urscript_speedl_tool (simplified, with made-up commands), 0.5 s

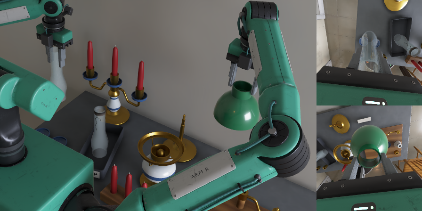R 290 679 997, 0 100 0, 85 0 -52, 55. L -268 805 1248, 0 100 0, 86 0 -52, 37. Camera 1105, 5 61 79, 100 -8 0

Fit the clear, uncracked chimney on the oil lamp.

right: speedl(in_tool([-0.001, 0.000, 0.000, 0.00, 0.00, 0.00]), a=5)
right: rq_move(149)
left: speedl(in_tool([-0.006, 0.132, -0.156, 0.00, 0.00, 0.00]), a=5)
left: rq_move(192)
